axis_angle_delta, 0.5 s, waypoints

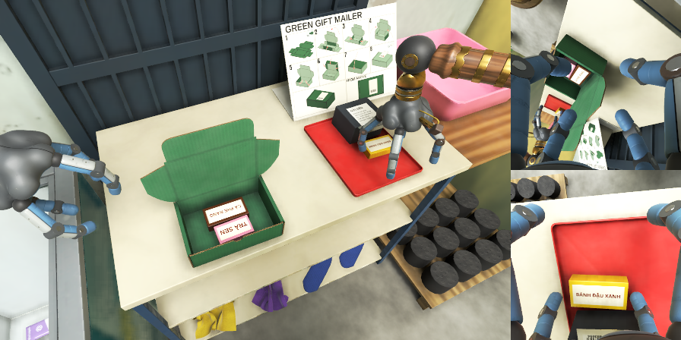R 642 -495 880, -23 -4 -97, 83 52 -22, 166, tips 0 -93 179, 93 0 179, 0 93 179, -93 0 179. L 794 254 1047, -13 -45 -88, 36 81 -46, 90, tips 0 55 179, 55 0 179, 0 -55 179, -55 0 179. Base. Camera 362 152 1530, 53 -32 -78, -53 -85 0

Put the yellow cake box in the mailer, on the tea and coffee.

right position: 0.8 0.0 -2.1; rotation: -0.29 -0.95 0.08 0.3; gripper: 16.6; thumb: 0.0 0.0 0.0; index: 0.0 0.0 0.0; middle: 0.0 0.0 0.0; ring: 0.0 0.0 0.0
left position: 0.0 0.0 0.0; thumb: 0.0 0.0 0.0; index: 0.0 0.0 0.0; middle: -0.1 0.0 0.0; ring: 0.0 0.0 0.0
base: 0.0 0.0 0.0
